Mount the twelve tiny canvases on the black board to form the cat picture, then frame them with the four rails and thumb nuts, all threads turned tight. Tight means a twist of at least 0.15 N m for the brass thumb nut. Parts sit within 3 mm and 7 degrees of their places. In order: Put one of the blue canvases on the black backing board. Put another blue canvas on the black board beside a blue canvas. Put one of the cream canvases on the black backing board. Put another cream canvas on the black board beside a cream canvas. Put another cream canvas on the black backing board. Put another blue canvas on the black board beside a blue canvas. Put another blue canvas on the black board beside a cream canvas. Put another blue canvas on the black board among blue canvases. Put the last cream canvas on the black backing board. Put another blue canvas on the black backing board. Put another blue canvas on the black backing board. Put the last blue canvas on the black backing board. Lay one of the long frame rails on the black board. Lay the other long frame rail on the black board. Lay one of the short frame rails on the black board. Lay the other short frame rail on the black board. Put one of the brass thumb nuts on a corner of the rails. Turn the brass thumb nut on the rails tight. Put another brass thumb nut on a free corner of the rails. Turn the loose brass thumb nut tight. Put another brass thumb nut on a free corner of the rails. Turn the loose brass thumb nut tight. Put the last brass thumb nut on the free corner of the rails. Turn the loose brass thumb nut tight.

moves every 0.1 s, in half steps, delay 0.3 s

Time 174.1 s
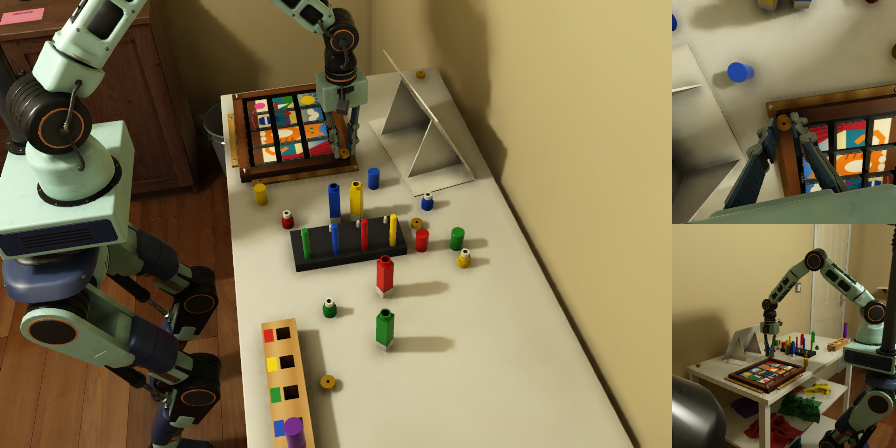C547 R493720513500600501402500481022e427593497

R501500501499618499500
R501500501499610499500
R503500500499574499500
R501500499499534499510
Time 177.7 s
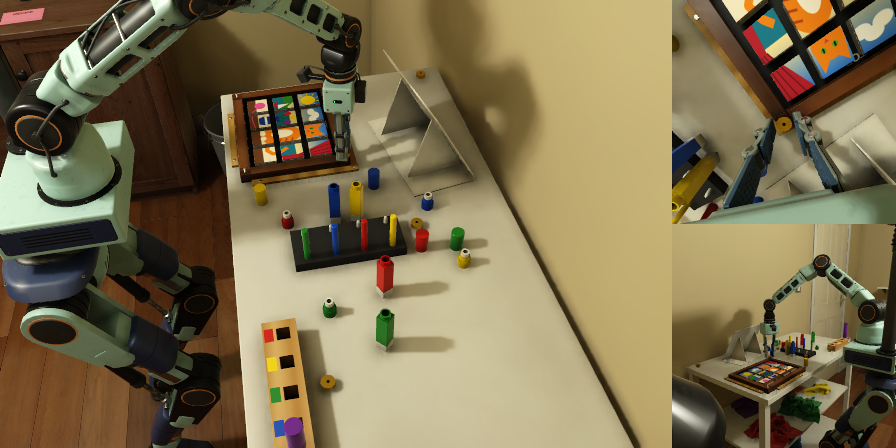C547 R492720513500600500502500600031e446598460

R500500500501428501500
R500500500501466501500
R499500501500488500500
hold
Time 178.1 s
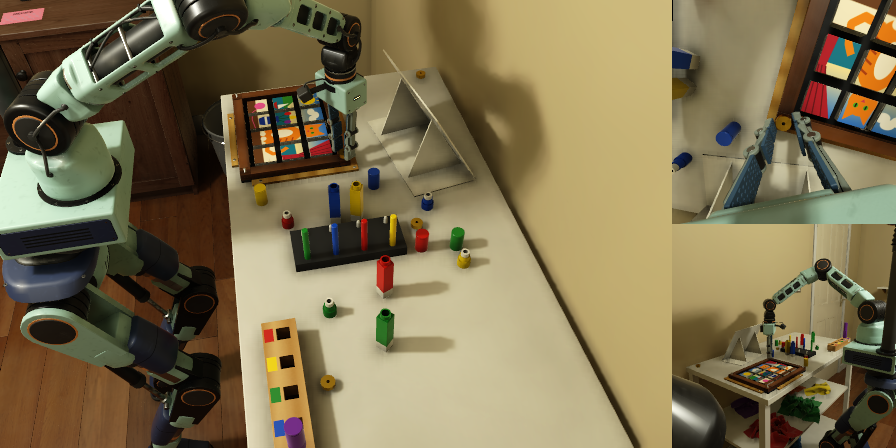C547 R493720513500600500428500569025e449603453

hold
R499500501501548499500
R499500501500594500500
R499500501500610500500
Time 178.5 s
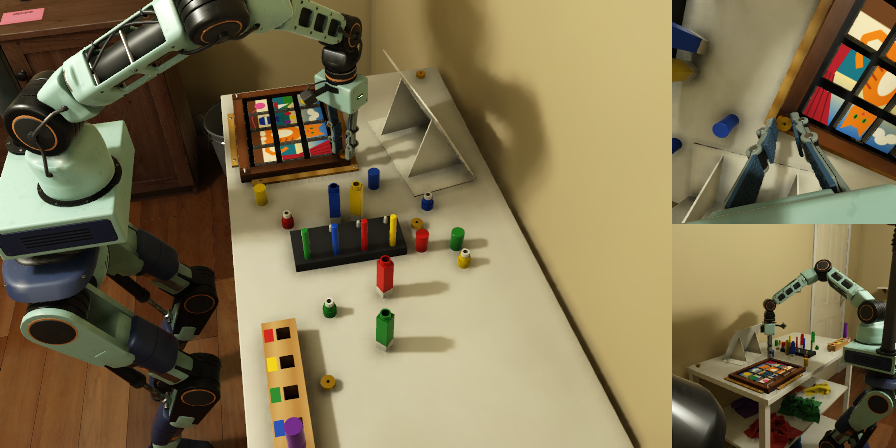C547 R493720513500600500422500562024e450604452

R500500500500610500500
R500500500499612499500
R500500500499610499500
R500500500499610501500
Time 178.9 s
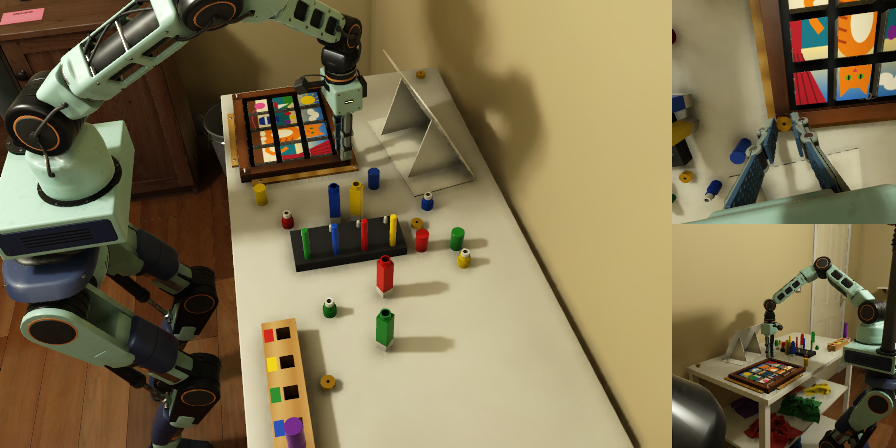C547 R493720513500600500477500597024e447600456

R500500500499612501500
R500500500497610500500e488488531
R500500500497610500500
R499500499497610500500
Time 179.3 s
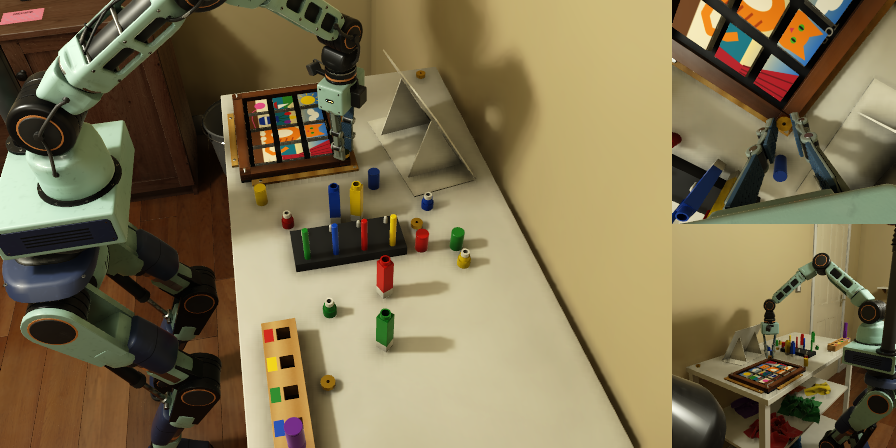C547 R493720513500600501557500582024e444596463

R499500499499610501500
R499500499499610501500
R499500499499610501500
R499500499499610501500
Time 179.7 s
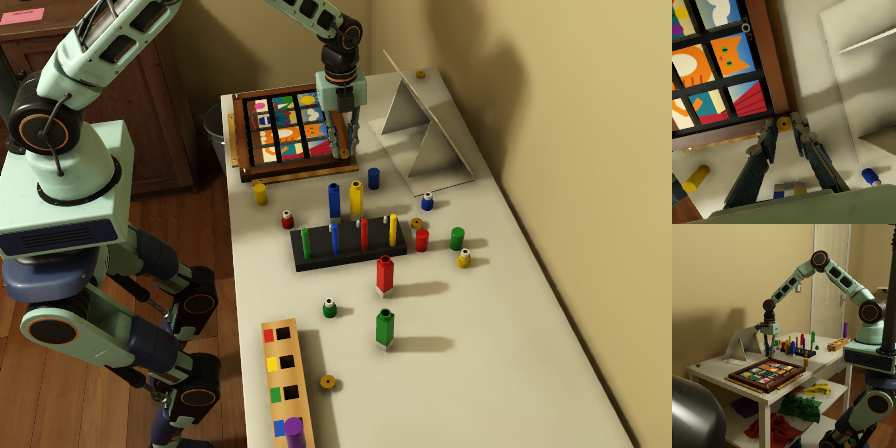C547 R493720513500600500599500512024e441593470

R499500499499612501500
R499500499499610501500
R499500499499610499500
R500500500499612499500
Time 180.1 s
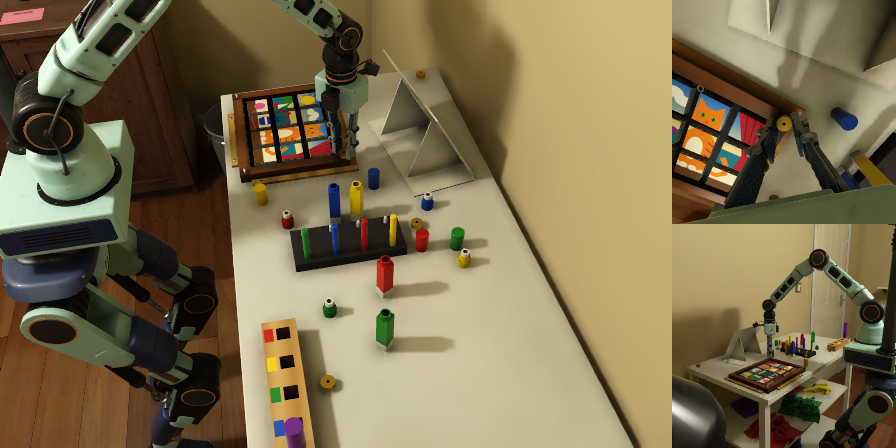C547 R493720513500600500575500434024e437592477

R500500500499610501500
R500500500499610501500
R500500500499610499500
R500500500499610499500
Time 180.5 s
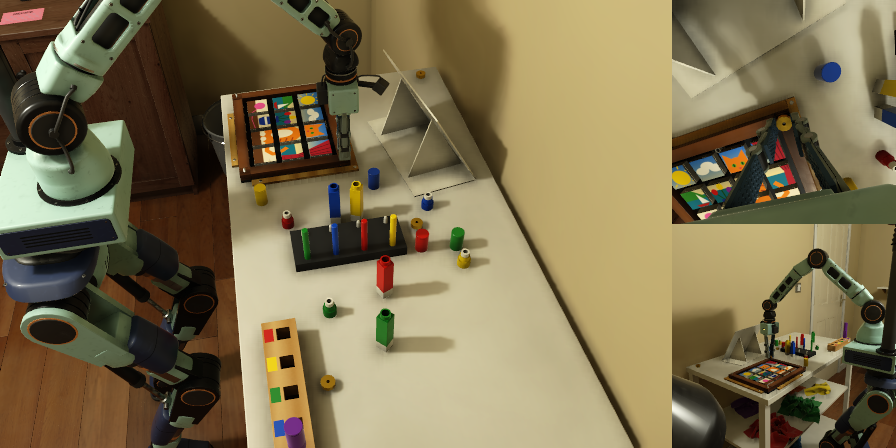C547 R493720513500600501501501400024e434591484

R500500500497610500500
R500500500497608500500
R501500501497608500500
R501500501500592500500
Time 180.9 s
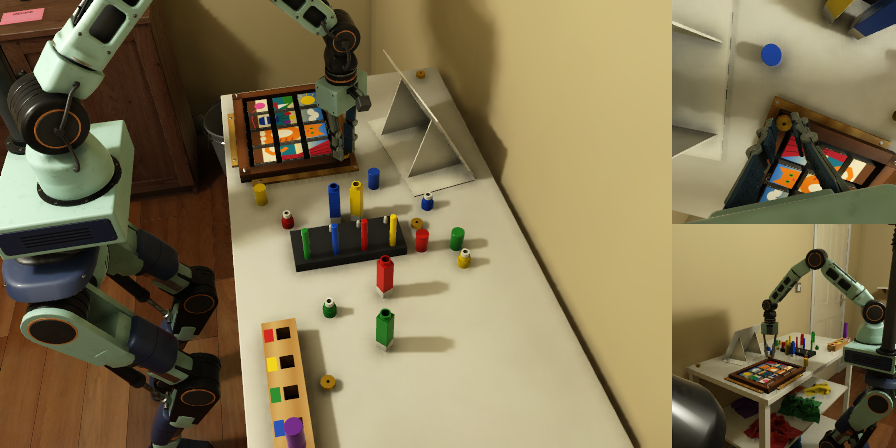C547 R493720513500600501426501433024e430592492

R501500501500578500500
R501500501500570500500
R501500501500566500500
R501500501499550499500
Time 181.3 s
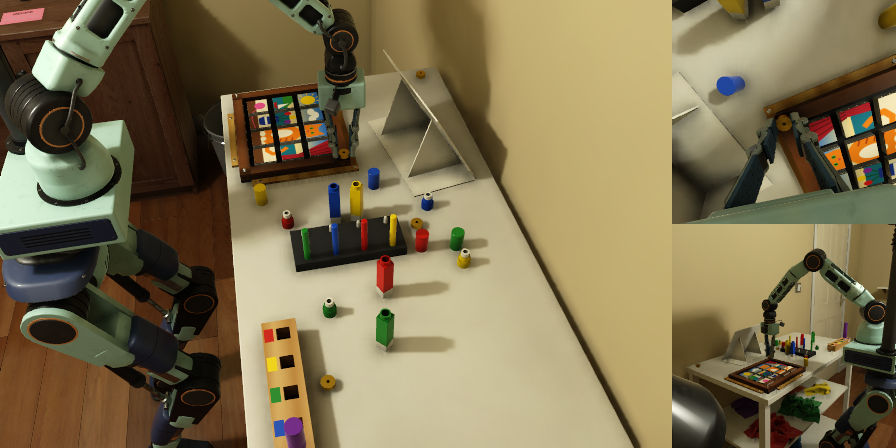C547 R492720513500600500400500501024e427594499

R501500499499532499500
R501500499500524500500
R500500497500522500500
R501500499500522500500
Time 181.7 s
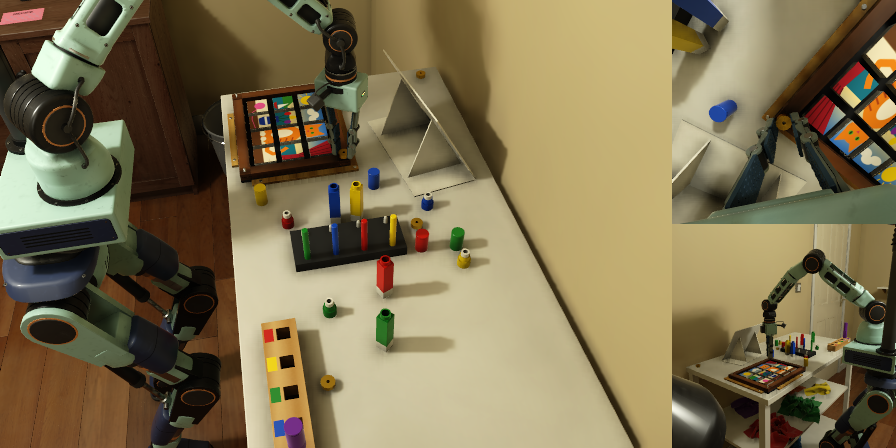C547 R493720513500600500409500542023e425595503

R501500499500526500500
R501500499500544500500
R500500500500496500500
hold
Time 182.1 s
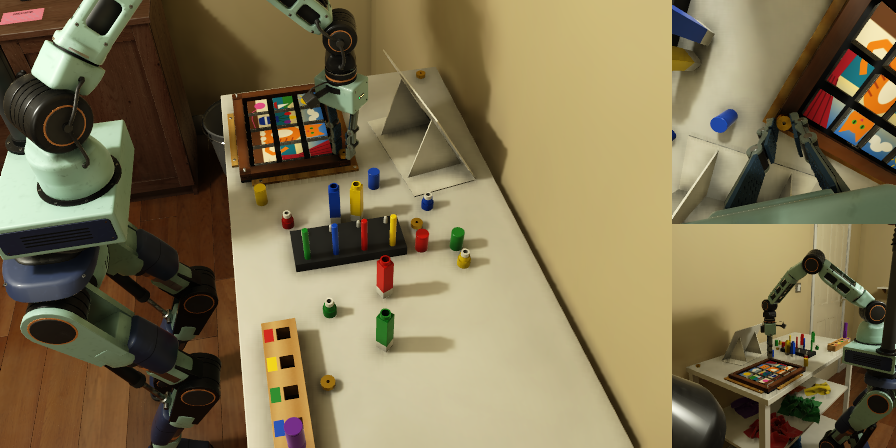C547 R493720513500600500418500557022e424596504

hold
hold
hold
R500500500500498500510
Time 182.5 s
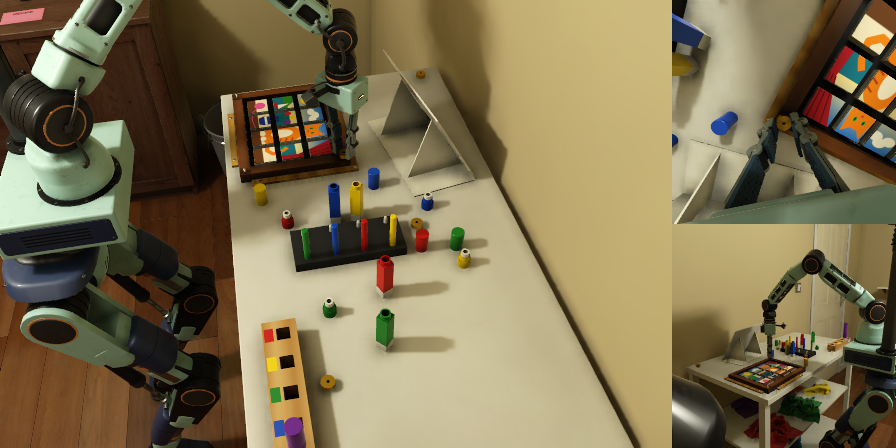C547 R493720513500600500419500558022e424596505

hold
hold
hold
hold
hold
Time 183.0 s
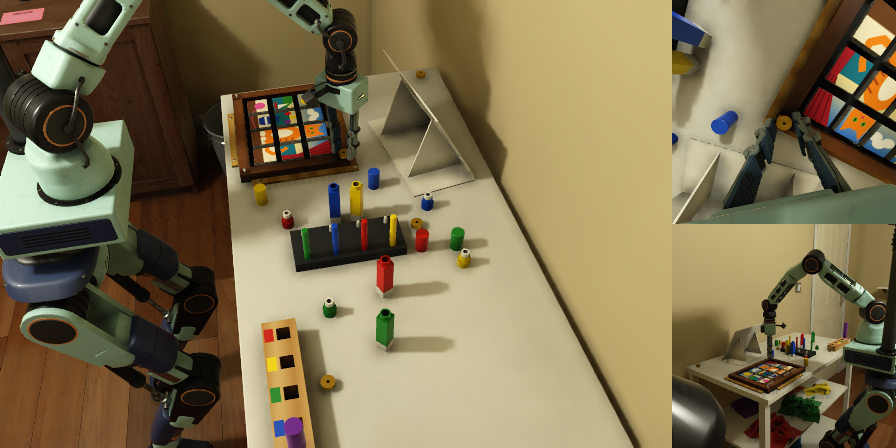C547 R493720513500600500418500557033e424596505

R500480500
R500462494500498500505
R498456466500484500500
R496460435500468500500
R495458408500456500500
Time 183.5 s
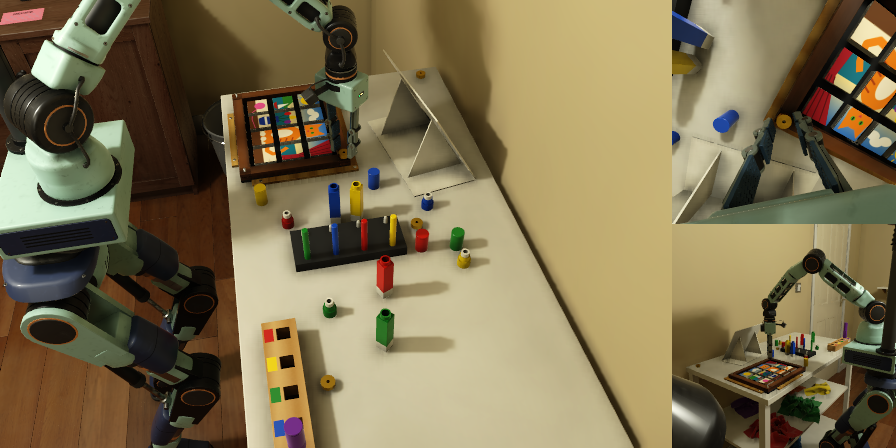C547 R493717513500600501418500557032e423595504

R495454392500446500500
R495452387500444503500
R496454385500444503500
R495462384499442501500
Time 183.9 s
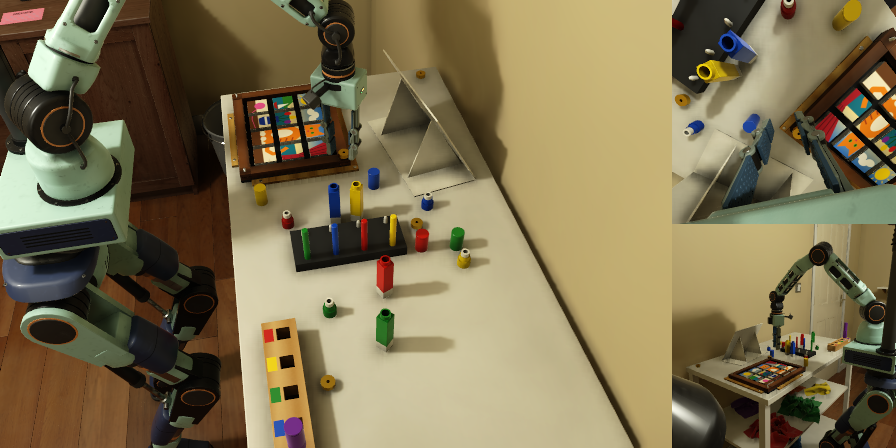C547 R492708497500600501406500533037e422587495

R493472380500440500500
R493486380500440500500
R496496377499440501500
R495502378499438501500
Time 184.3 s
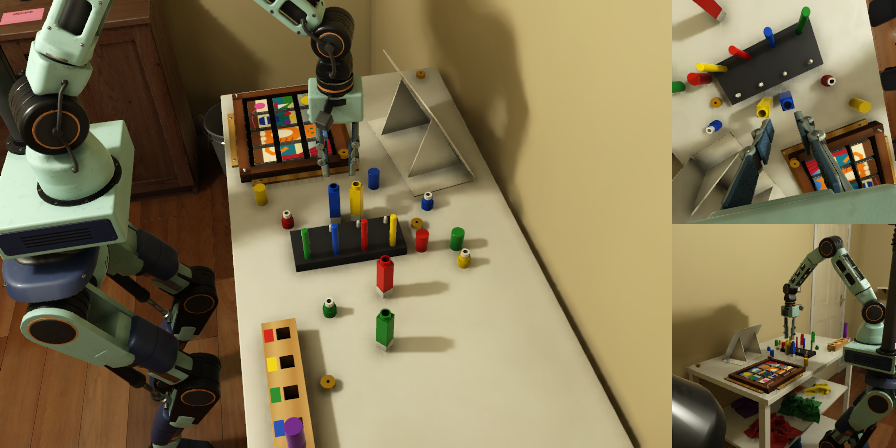C547 R491699472500600500400500490037e420578479

R494504377500438500500
R492508378500440500500
R495516378499438499500
R496526380499438499500
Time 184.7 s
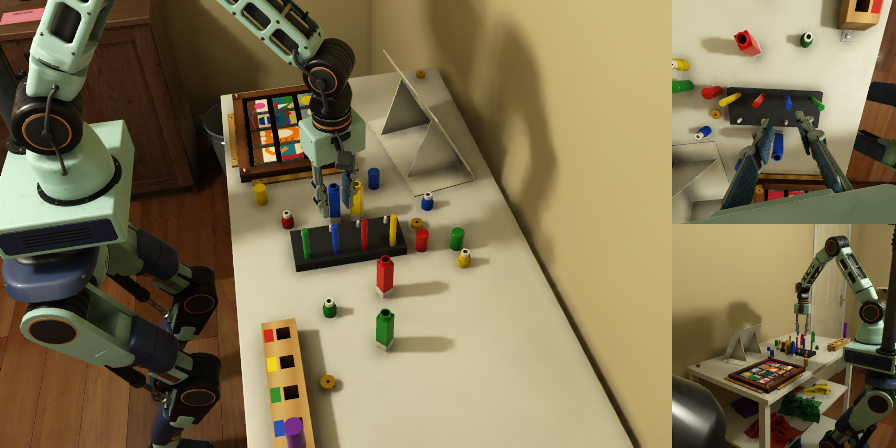C547 R490698444500600500415500447037e422576464

R495534381500440500500
R495536381500442500500
R495538381499440499500
R493536382499440499500
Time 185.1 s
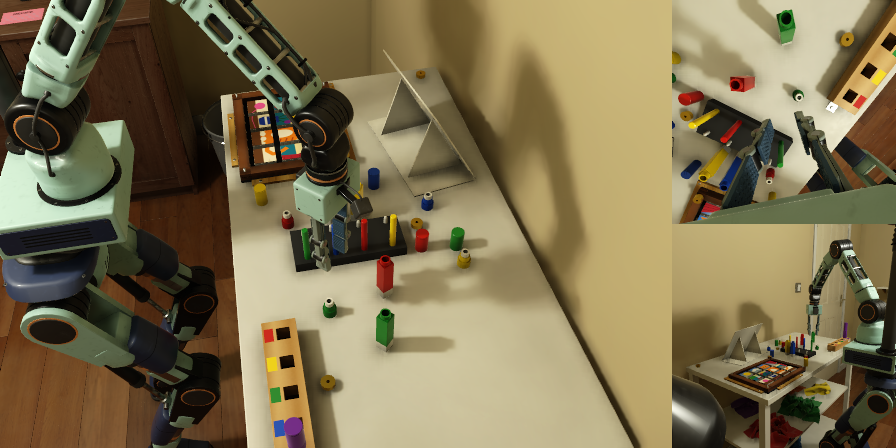C547 R489702418500600500448500415037e426578450

R496536385499442499500
R496534397499448499500
R495532414500456500500
R497530442499470499500
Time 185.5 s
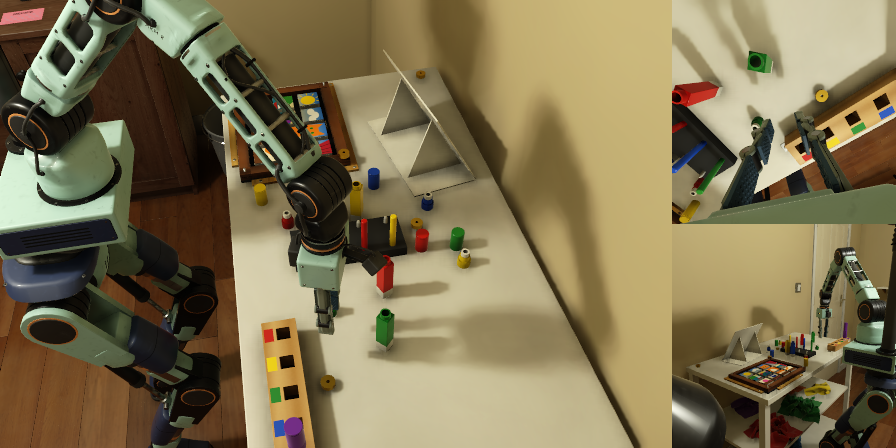C547 R488710391500600500490500401037e431585433

R499528470499486499500
R500516492499494499500
R500506497
R500500500
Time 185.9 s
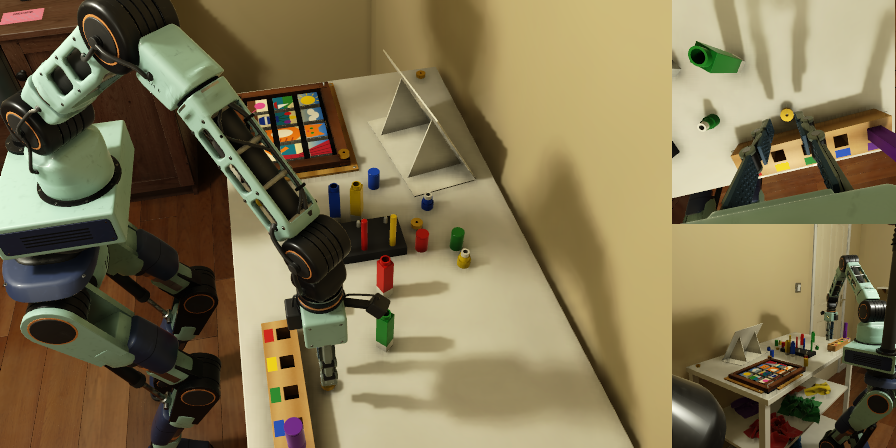C547 R487718375500600501518501402037e432593418

hold
R500502500
R500514500
R499528501
R500534500
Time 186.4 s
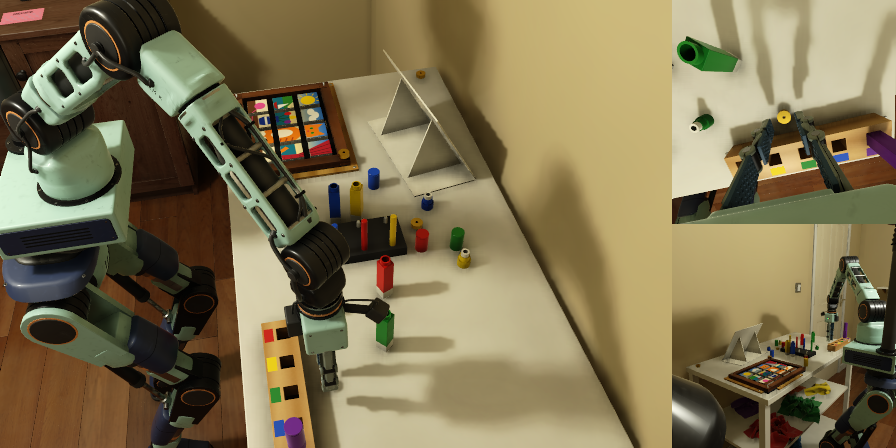C547 R487719374500600500519500402037e433595417

R500530500
R500516500
R500504500
hold
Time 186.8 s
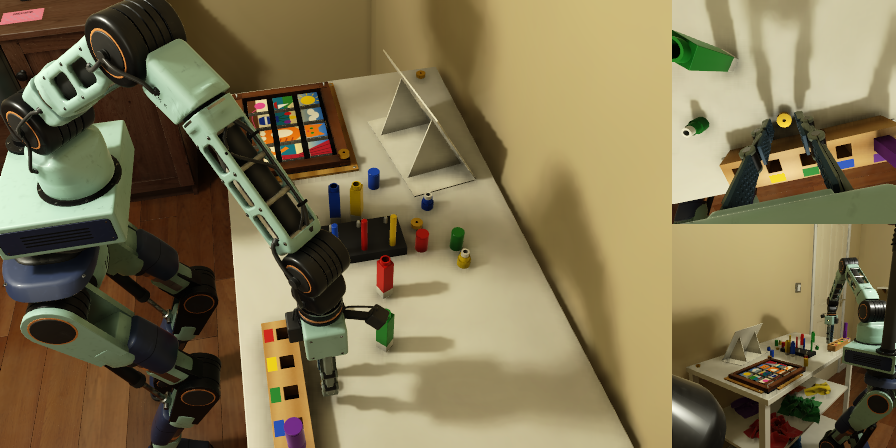C547 R487724374500600500519500402037e434597416

hold
R500500500499500501471
hold
hold
hold
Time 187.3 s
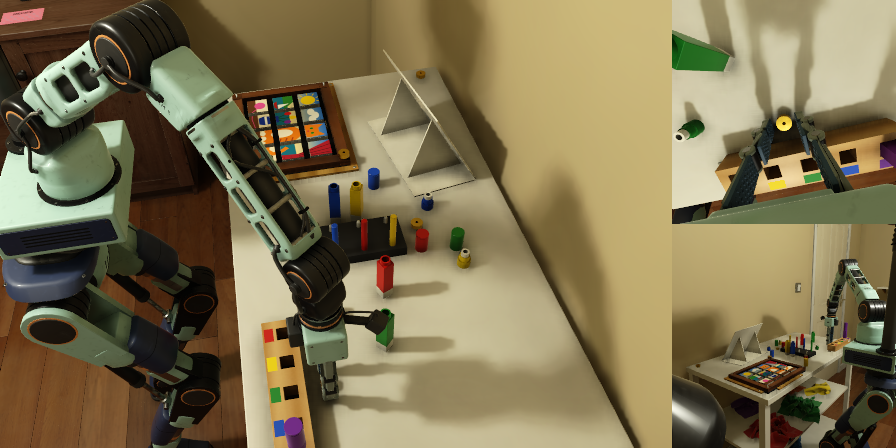C547 R487726374500600500519500402037e435598415

hold
hold
hold
hold
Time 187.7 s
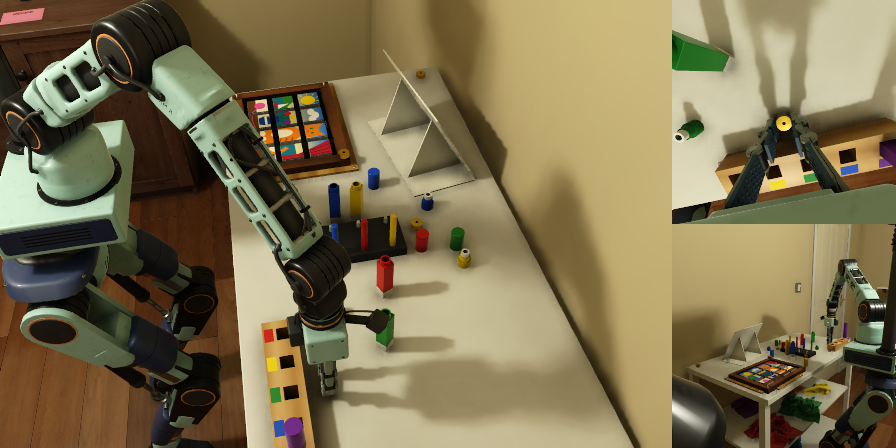C547 R487726374500600499519499402023e435598416

R500478500
R498456504500498500500
R489446529500484500500
R480448560501466501500
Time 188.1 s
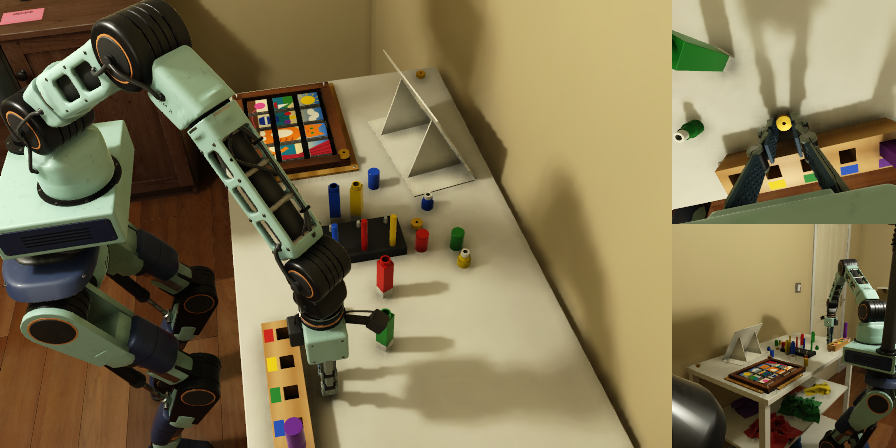C547 R487726374500600500519500402022e435598416

R471454591501450501500
R463462609501438501500
R460468618500432500500
R458468619501430501500
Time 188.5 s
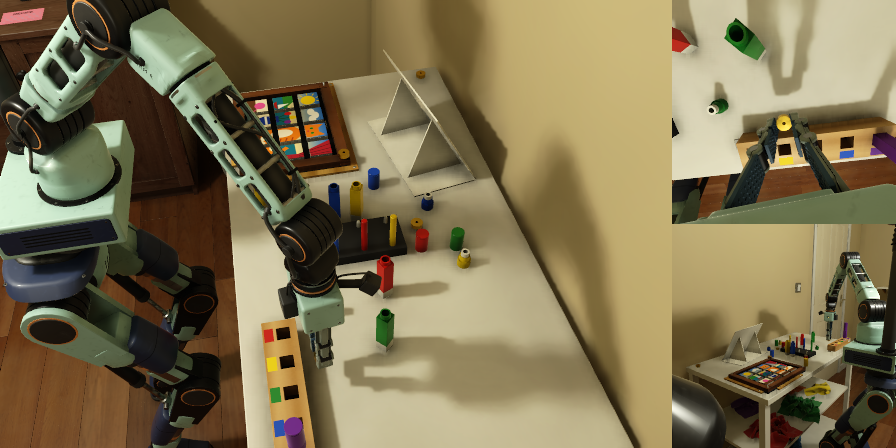C547 R484714383500600499536499407022e430589421

R458470619501430501500
R458470619501432501500
R458468619501432501500
R460470621503432503500
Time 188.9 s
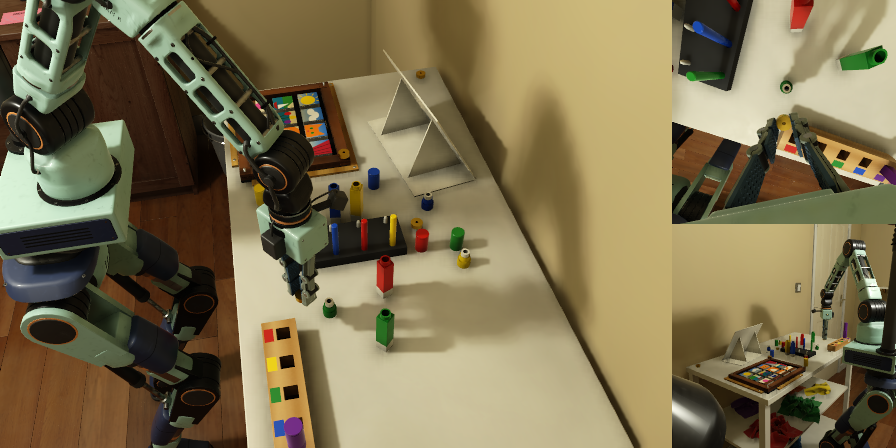C547 R475707409501600499578499437022e418576431

R460480621503432503500
R460492621503430503500
R458502619503430500500
R458508622503430500500
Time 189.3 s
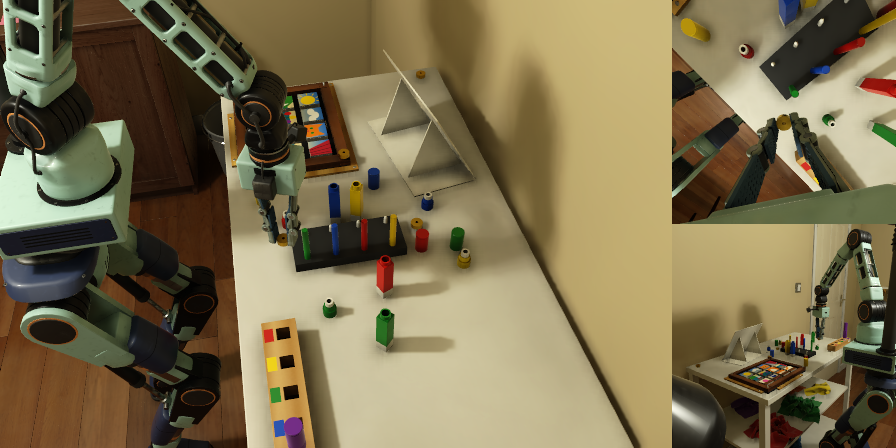C547 R466701435501600499599499485022e406568442

R460510621501432501500
R461510622501432501500
R461510622503430500500
R458510622503430500500
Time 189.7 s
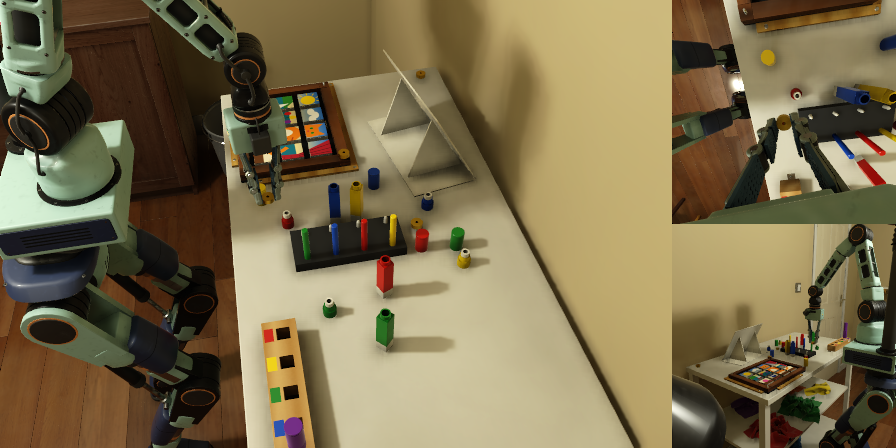C547 R456701462501600499593500538022e400565449

R458510622501430501500
R460510623503430503500
R460510623503430503500
R460510621503430500500
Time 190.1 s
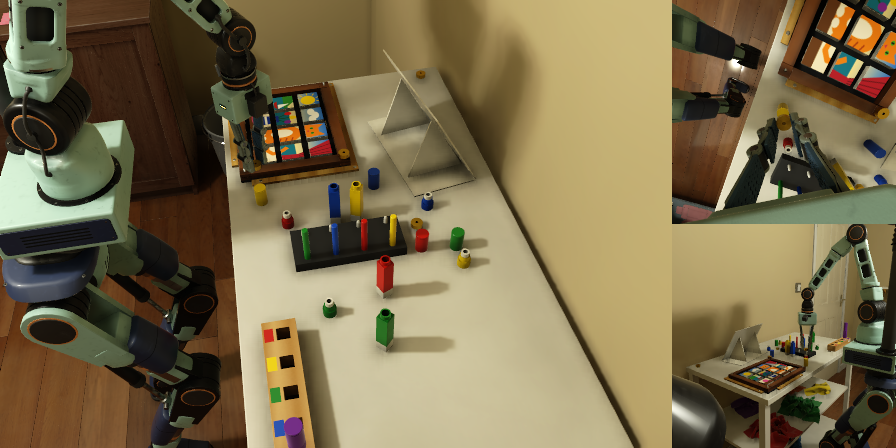C547 R447704489501600499561500580022e401565456

R460510621503430500500
R460510621501430501500
R461510622501432501500
R458510625503430500500
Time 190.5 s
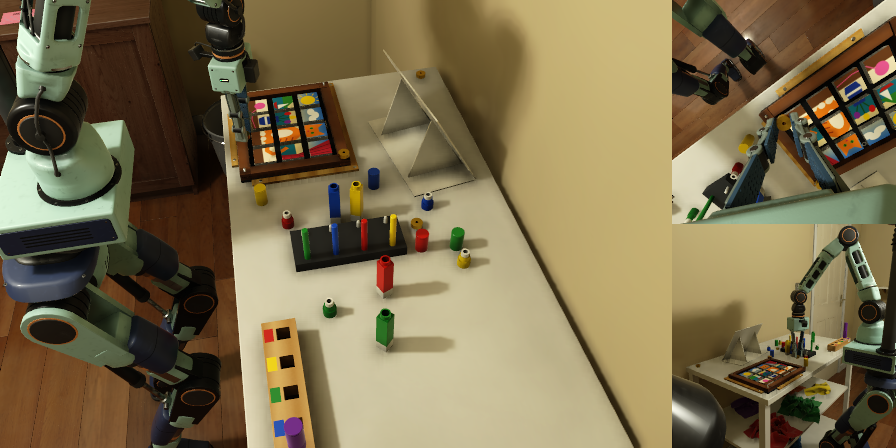C547 R437706516500600500510500599022e409569464

R458510622503430500500e532544572
R458510619503432500500
R463514606503440500500
R471518591503448500500
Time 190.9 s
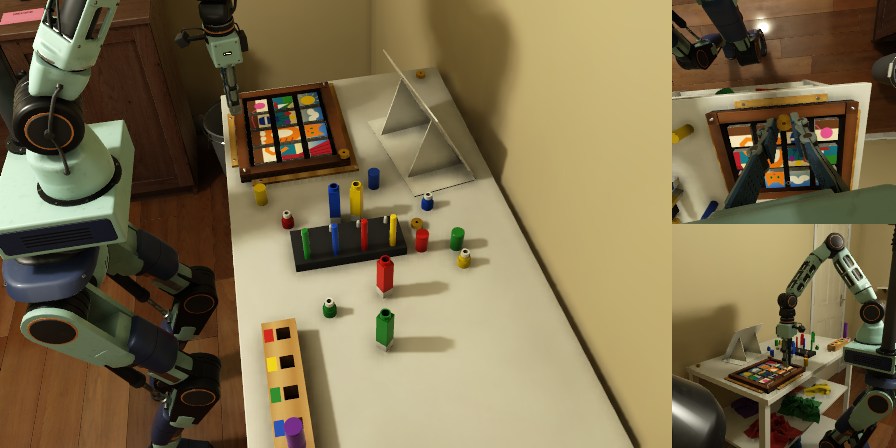C547 R428708543499600500458500591022e420577477

R480522560501464501500
R491522531500482500500
R498514510501494499500
hold
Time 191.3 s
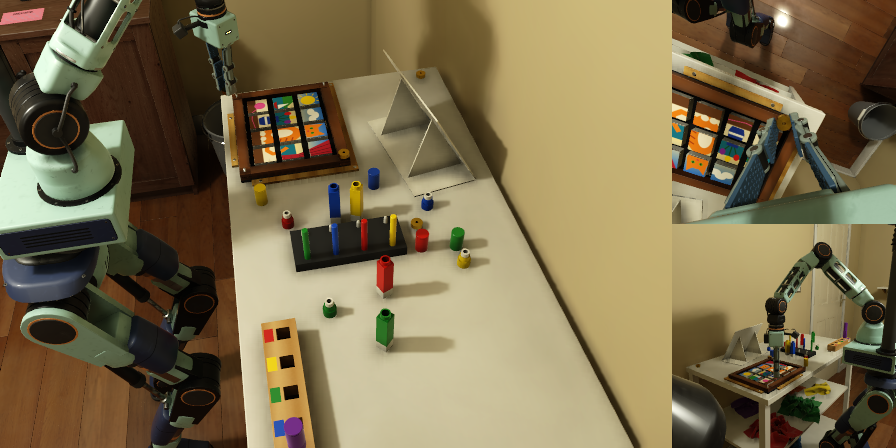C547 R420711565499600499423500564022e425588493

R500500500
hold
R501500501
R507504510
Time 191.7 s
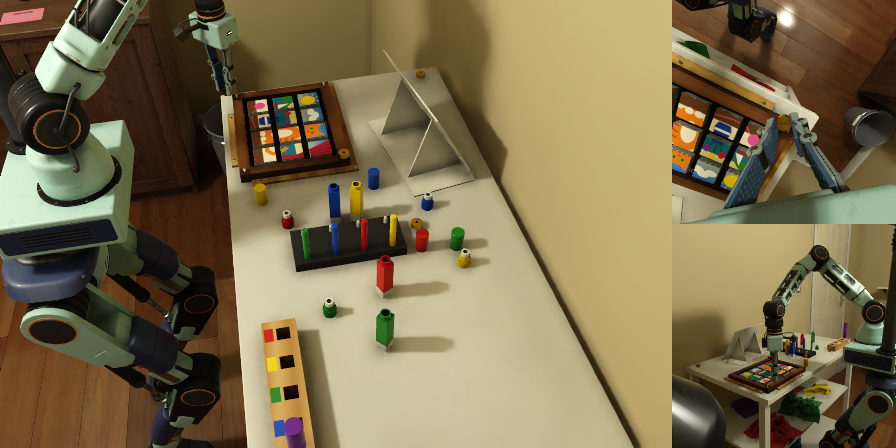C547 R420714567500600500420500560022e426592497

R514508520
R519514526
R519516526501500499500
R512514516
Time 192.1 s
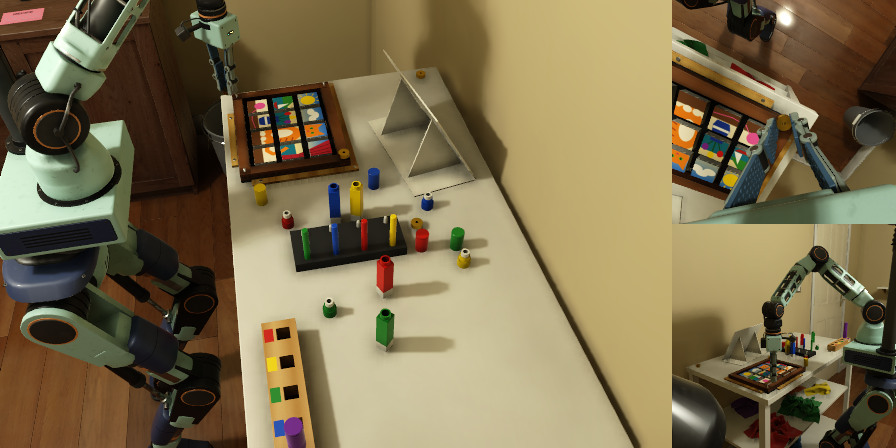C547 R421715569500600500420500560022e427593498

R504508504501494499500
R500504500501472499500
R499504501500450500500
R500508500500438500500
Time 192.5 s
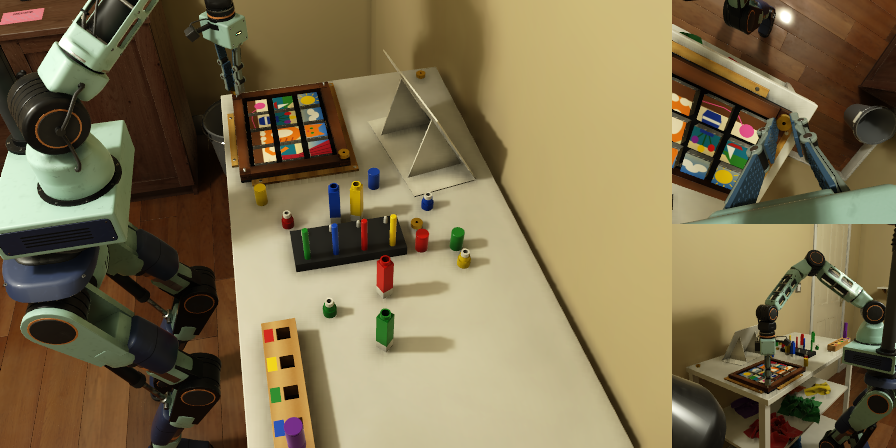C547 R424718573500600500420500560022e428597501

R500508500501436501500
R499510499500438503500
R500508500500442500500
R500508500500460500500
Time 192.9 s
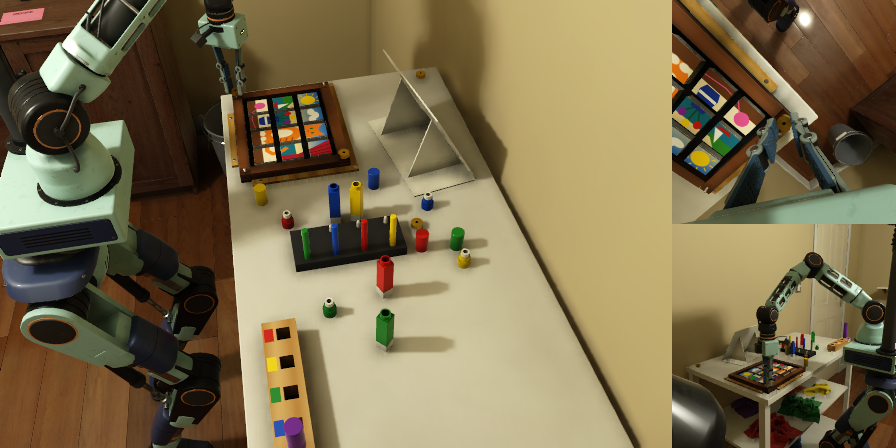C547 R424719573500600500403500526022e431600501

hold
hold
R500506500500548500500
R500506500500596500500
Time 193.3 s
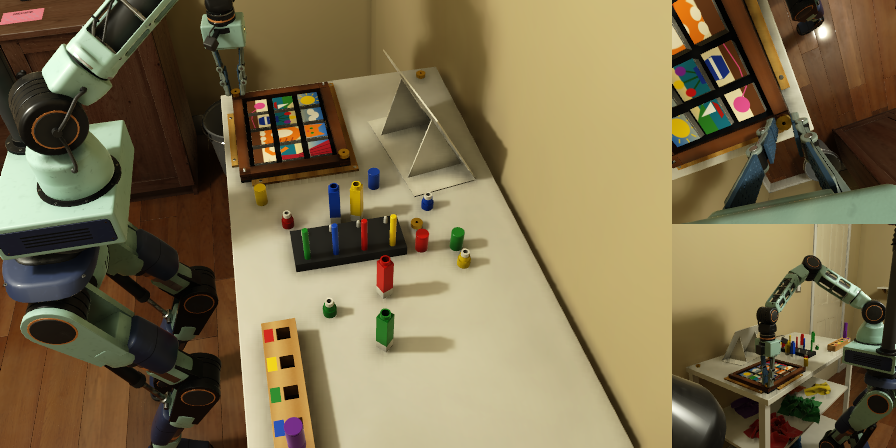C547 R424719573500600501400500493023e434603499

R500506500499616499500
R500506500499620499500
R500506500500622500500
R500506500500622500500
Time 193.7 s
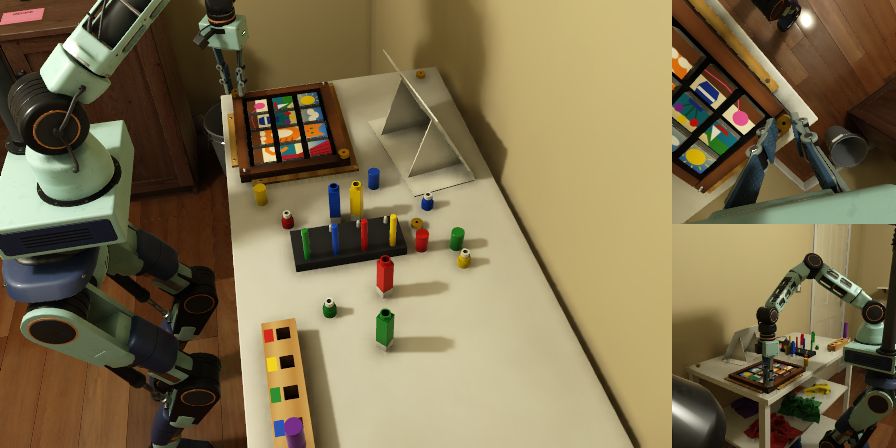C547 R424719573500600501407499537023e432601500

R500506500499620499500
R500506500499620499500
R500506500500622500500
R500506500500622500500
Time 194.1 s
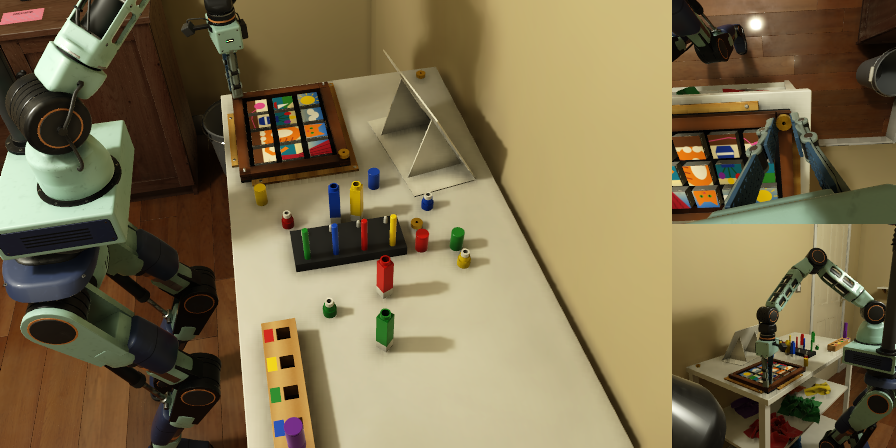C547 R424720573500600501471499596023e424595504

R500506500499620499500
R500506500499620499500
R500506500500620500500
R500506500500622500500
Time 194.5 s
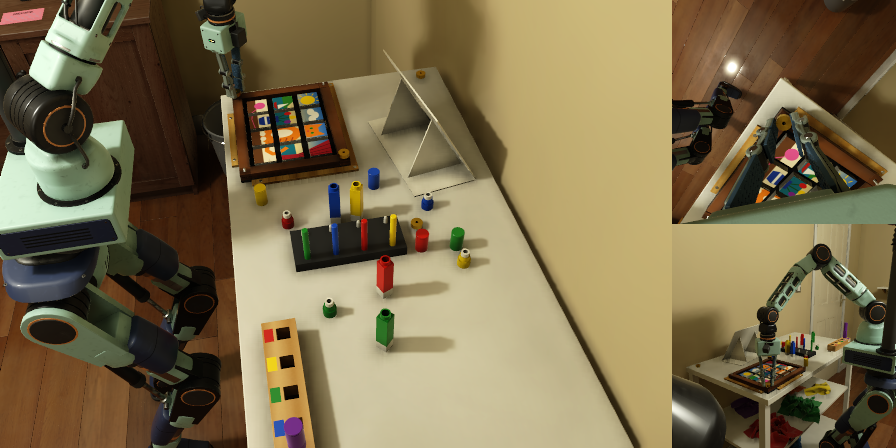C547 R424720573500600501557499582023e416592507

R501506501500622500500
R501506501500622500500
R501506501500622500500
R501506501500622500500
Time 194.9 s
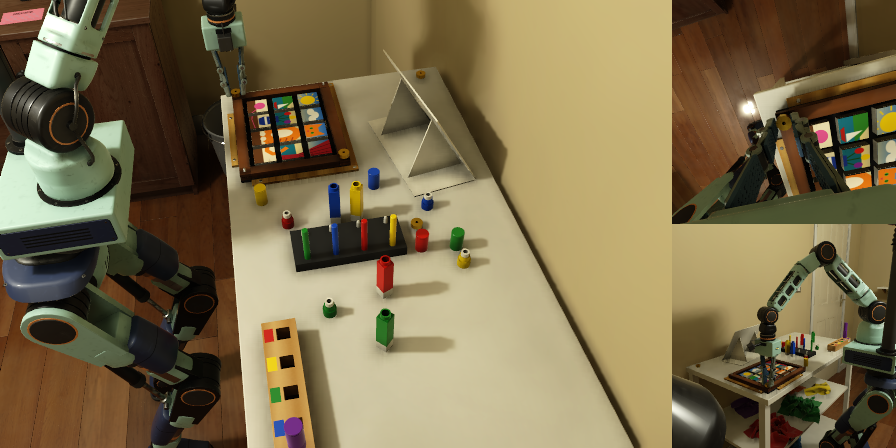C547 R424720573500600500600500508023e408590511

R501506501499622499500
R503506500499620499500
R503506500500622500500
R503506500500620500500
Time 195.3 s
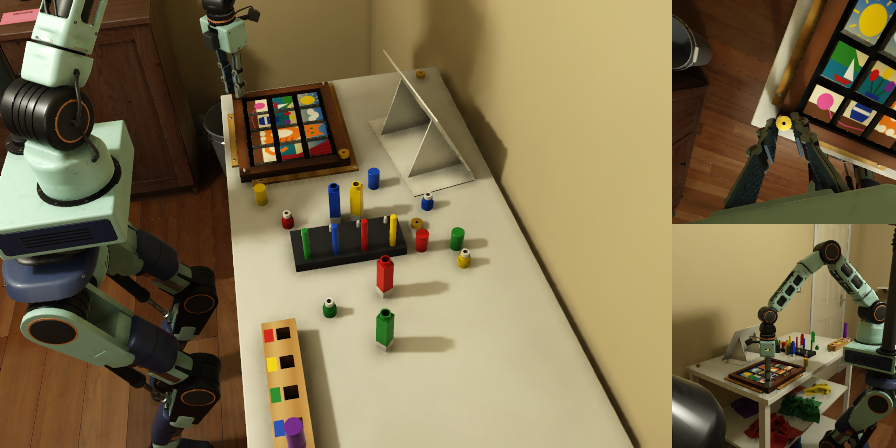C547 R424720573500600500569500427023e400589514

R503506500499620499500
R503506500499622499500
R503506500499620499500
R503504500499622499500
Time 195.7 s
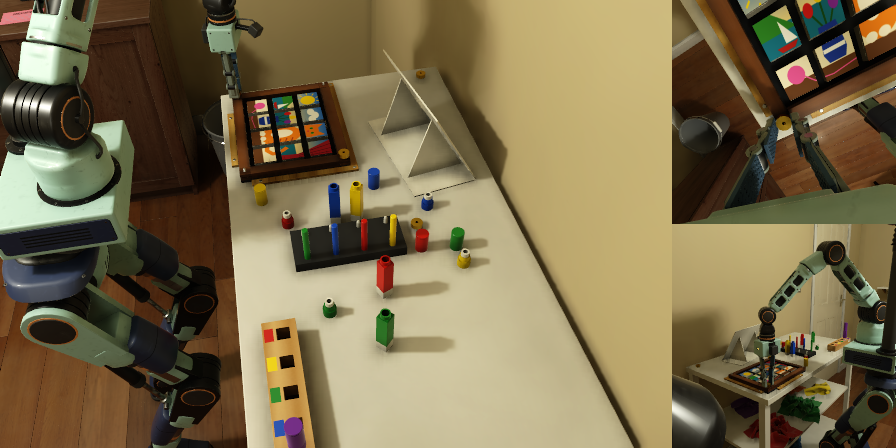C547 R423720573499600500486500401023e393590518

R503504500499622499500e453514523
R503504500500620497500
R503504500500622497500
R503504500499614499500
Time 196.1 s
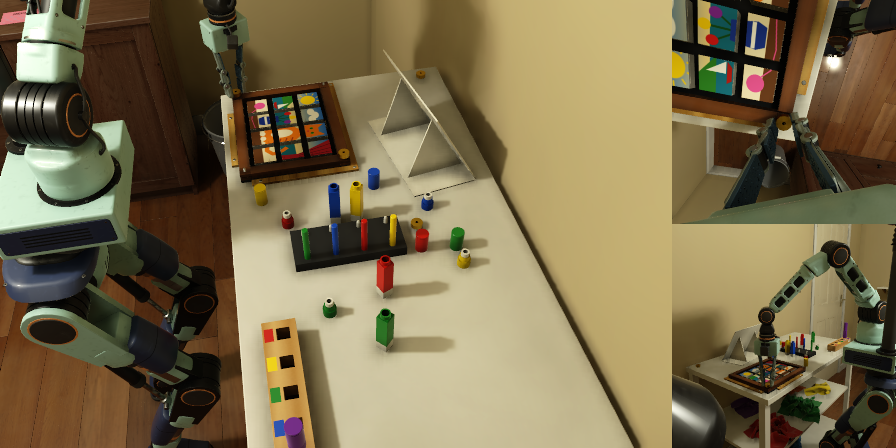C547 R424720573499600500414499449023e385591521

R503504500499576499500
R503504500499536499510
R503504500499512499508
R501502501500490500500
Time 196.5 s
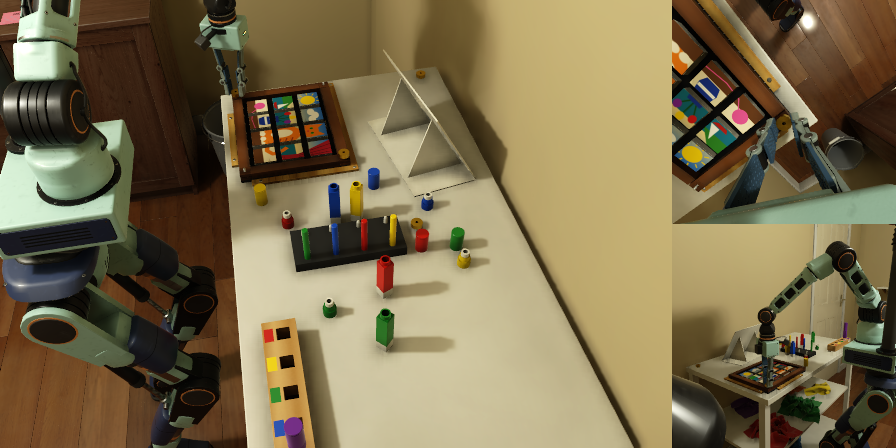C547 R424720573499600501404499528023e376594525

R500498500501446499500
R500500500501406499500
R500500500500388500500
R500500500499384501500
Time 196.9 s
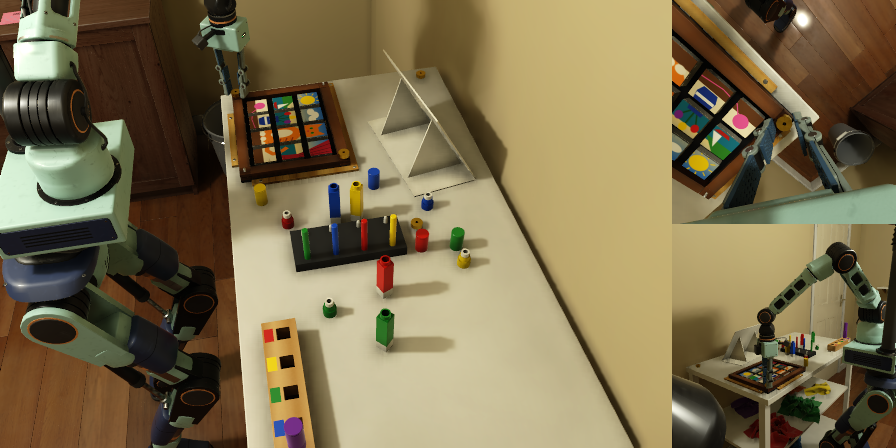C547 R424721573500600500404499528032e375595526

R500500500500382500500
R500498500501384501500
R500500500500382500500
R501500501500382500500
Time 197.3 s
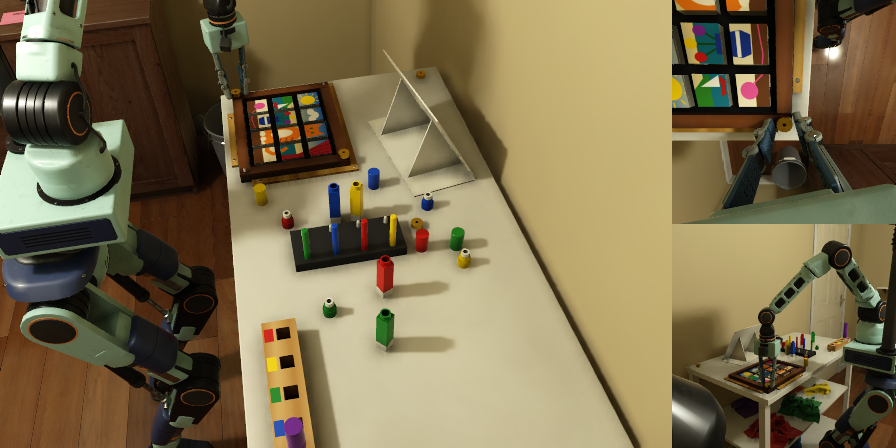C547 R424721573500600500416500447031e382592523

R499500501499384501500
R500500500499384501500
R499500499501384501500
R499500499501382501500
